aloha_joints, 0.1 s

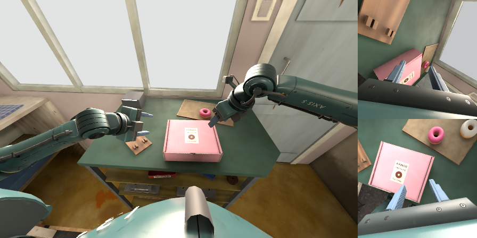R joints 89 43 -81 114 -101 80 36, 471 -104 171, 32 22 -92, 58 -82 1, 60. L joints 37 62 -42 137 42 -64 -41, 450 177 145, 70 -33 -63, 63 -14 77, 60. Torso joints 386. Base. Head 6 41. Camera 113 10 482, 75 9 -66, 11 -99 0
[0.639, 1.087, -0.729, 2.396, 0.735, -1.123, -0.715, 0.55, 1.552, 0.743, -1.407, 1.987, -1.759, 1.399, 0.634, 0.55, 0.386, 0.000, 0.000, 0.000, 0.113, 0.718]

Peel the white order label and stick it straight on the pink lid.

[0.639, 1.087, -0.729, 2.396, 0.734, -1.123, -0.715, 0.55, 1.566, 0.787, -1.387, 1.977, -1.721, 1.414, 0.578, 0.55, 0.386, 0.000, 0.000, 0.001, 0.111, 0.718]
